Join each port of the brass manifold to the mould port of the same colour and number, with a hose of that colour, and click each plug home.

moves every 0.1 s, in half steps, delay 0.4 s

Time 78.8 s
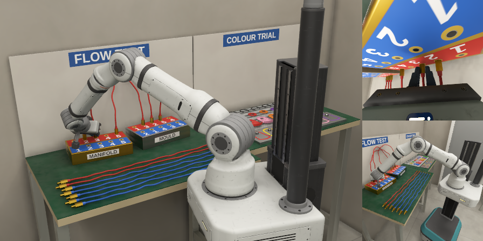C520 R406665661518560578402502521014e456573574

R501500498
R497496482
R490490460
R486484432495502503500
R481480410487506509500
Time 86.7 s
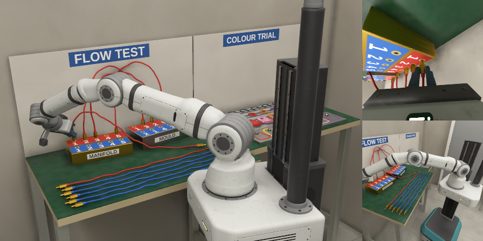C520 R385662651528566570407500537015e445592569

R502534501494500500500
R502536501
R500542500
R502544501
R501544502492500500500
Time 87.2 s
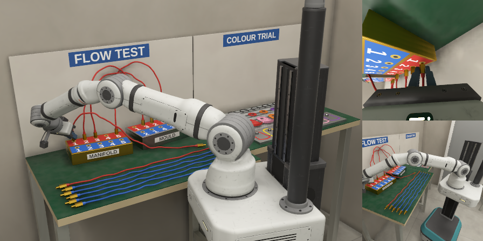C520 R385664651527565571407499537015e445593569

R501544502
R501542502
R502522501494500498500
R502504501498500499500
R502498499498500499500
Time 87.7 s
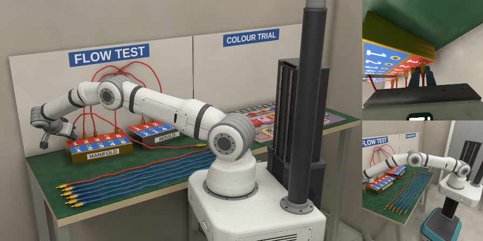C520 R385665651528565571407498537015e445595569

hold
hold
R502508501498500501500
R501518502496500501500
R503526503496500501500
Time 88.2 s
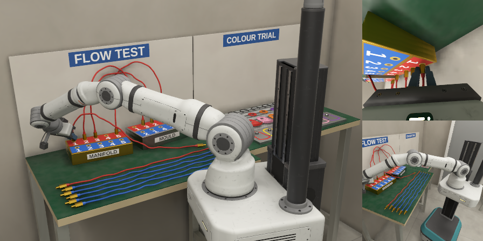C520 R385665651528565570407499537015e445593569

R503532503496500501500
R502538501
R501542498
R502544501
R501546502
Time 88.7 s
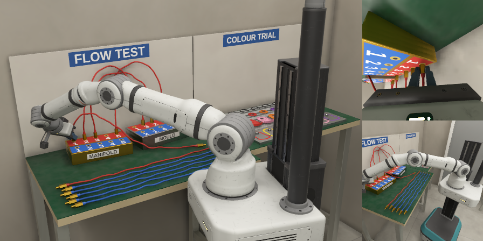C520 R385665651527566570407499537015e445594569

hold
R502540501
R502520501494500498500
R501500498499500498500
R501494498
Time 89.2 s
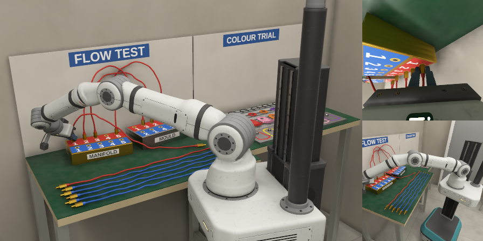C520 R385666651527565571407498537015e445595569

hold
hold
R501494498500500500510
R501494498500500500507
hold
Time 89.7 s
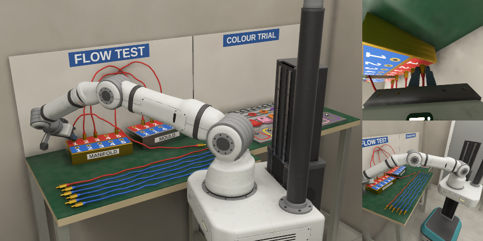C520 R385666651528565571407499537015e445593569

hold
hold
R499500498
R495496482
R484490458
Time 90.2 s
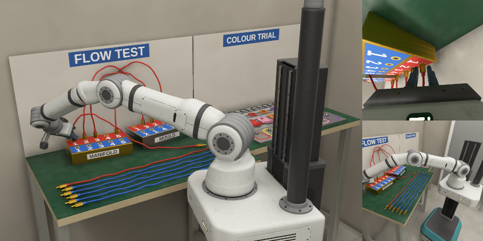C520 R385665651528565571407499537022e445593569

R477482432498500499500
R476476406497498497500
R497468398491492493500
R536464400485484488500
R574462412478476482500
R597466425469468477500
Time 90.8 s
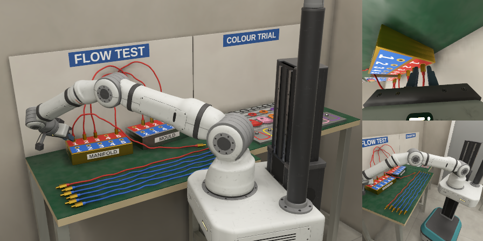C520 R382663643528565571407499537022e444590565

R605468433464464472500
R610468439462462471500
R613468444463460469500
R619470452463460469500
R624474465461460469500
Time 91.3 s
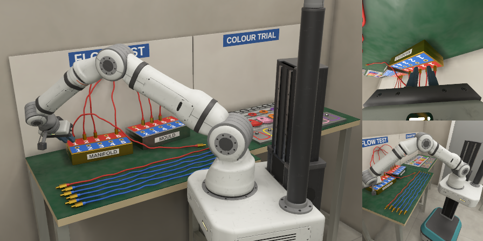C520 R393655619524572565403516519022e452563553

R626476481461462469500
R627480498461462469500
R629484515463460469500
R626488531463460469500
R622492546463460469500
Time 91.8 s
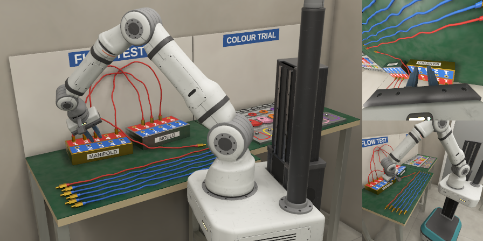C520 R423647605525584548412540476022e473538549

R619498558461460469500
R614504567463460469500
R608512573463460469500
R603520578463460469500
R598530581463460469500
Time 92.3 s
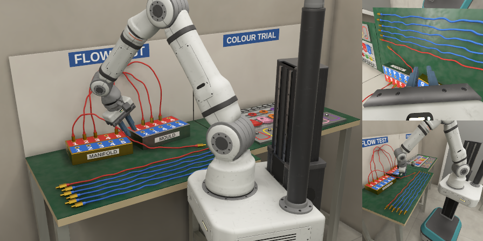C520 R455643609535589529440545434022e490529553

R595536584465458470500
R588544586467460470500
R582554587468462473500
R574562585473470476500
R565564580481478485500
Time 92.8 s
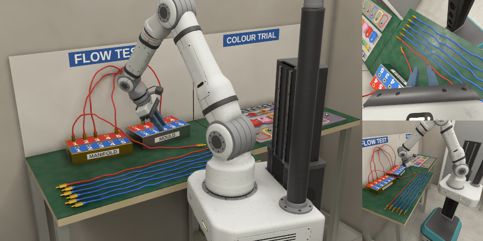C520 R483647627551585514480527406022e495533568

R552558568490486491500
R539546554
R523530535501498498500
R510514517
hold
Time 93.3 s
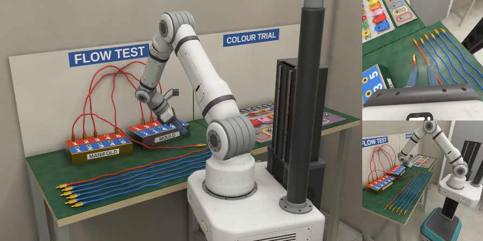C520 R503661648565576509512502401022e495548589

hold
hold
R514510502
R530522504
R540530507
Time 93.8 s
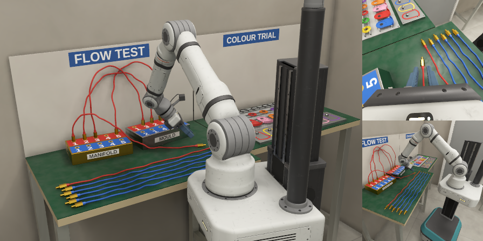C520 R509667656566574510514500401022e496554596

R538532506
R526534505
R512536501
R504532501
R502524501
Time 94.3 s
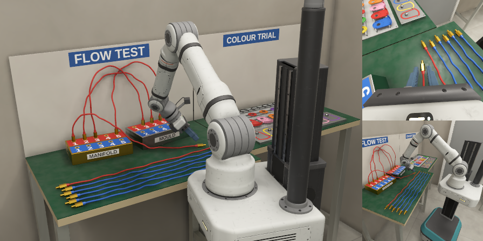C520 R515672657566574510514500401022e498556598

R500512500
R500504500
hold
hold
R500500500500500500479
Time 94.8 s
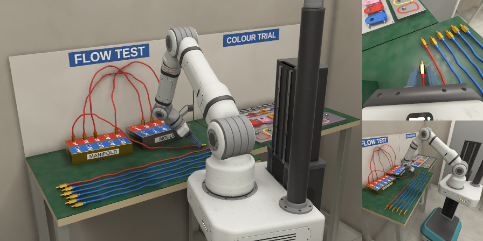C520 R518680657566574510514500401022e499561602

hold
hold
hold
hold
hold
R498488501
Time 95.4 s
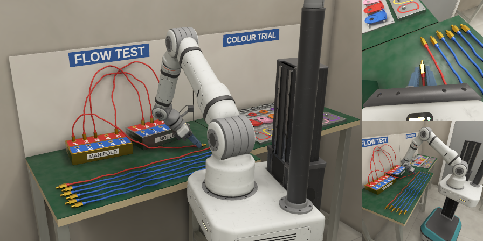C520 R517680657566574510515500401015e499561602

R494466507499500502500
R486444515500504515500
R477430523501512535500
R468430533499518549500
R462442541497522557500
R452456547494526561500
R447462548494528561500
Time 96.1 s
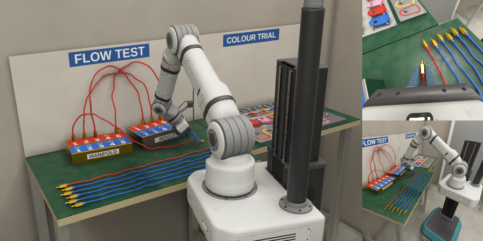C520 R516674658563577509514501401015e500557600

R442468544494530559500
R440474537492532558500
R436478530492534558500
R433480523495536557500
R429484516496538553500
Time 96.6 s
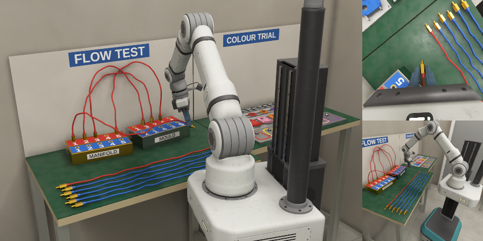C520 R505660669520598498492499400015e513549597

R423490508494540550500
R410494502491534539500
R392498493486522519500
R382504491497510510500
R391508495524502519500
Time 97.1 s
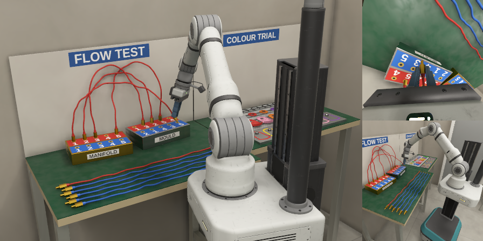C520 R489653676469595496466485407015e519551600

R412510503545500527500
R433512511550500528500
R441518517545502525500
R449522519533502517500
R458520517520500510500
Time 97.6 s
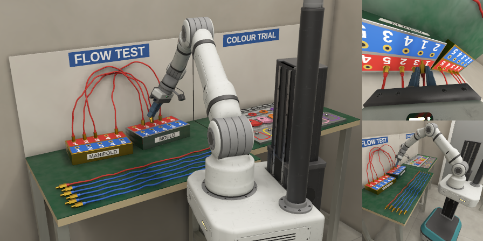C520 R462653677448585504456476413015e512552600

R476514510511500505500
hold
R501500498
hold
hold
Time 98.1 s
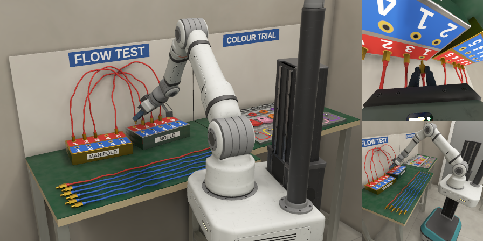C520 R446657681433568530458498409015e506554600

hold
R502506499499500502500
R502514499501500504500
R502516499
R502512501
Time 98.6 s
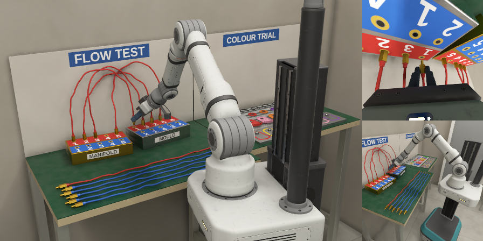C520 R445658681432567531458500409015e506555600

R500510500
R500512500
R500518500499500498500
R500522500497500495500
R498528499
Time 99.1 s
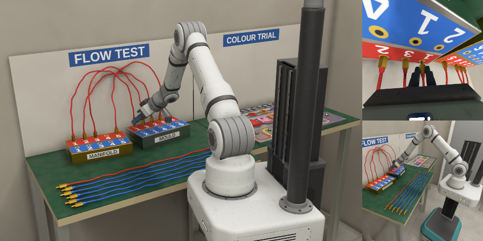C520 R445661681431565532458499409015e506556601

R500532500497500495500
R500536500
R501540498
R498542499496500493500
R496542501
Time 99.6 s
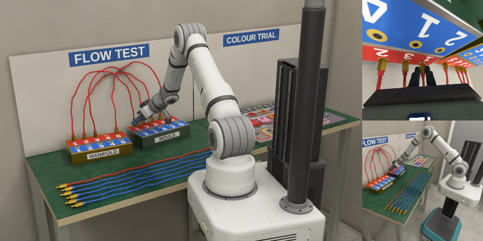C520 R445662681431565532458499409015e506558602

R498536499
R500534500
R501516498497502495500
R501500498499502498500
R502496499
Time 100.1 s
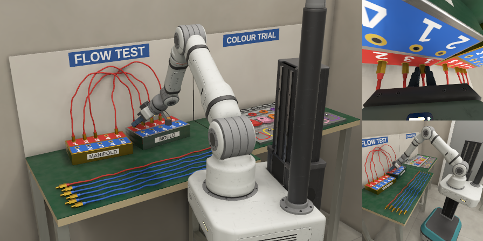C520 R445664681430565531459499409015e505559603

R502494499
hold
hold
R502494499500500500510
R502494499500500500507
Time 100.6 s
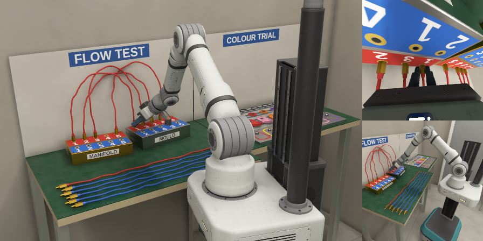C520 R445664681431565532458499409015e505558602

hold
hold
hold
hold
hold
R502500499
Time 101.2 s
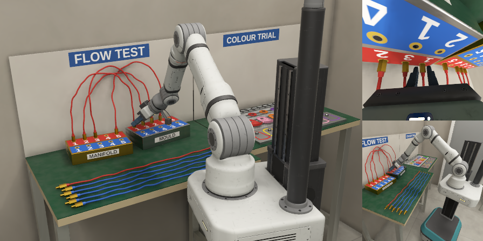C520 R446663681431565532458500409022e506558602

R517498492
R538490481
R566482472499498496500
R589478464501494488500
R598482459501486473500
R597488462500478454500
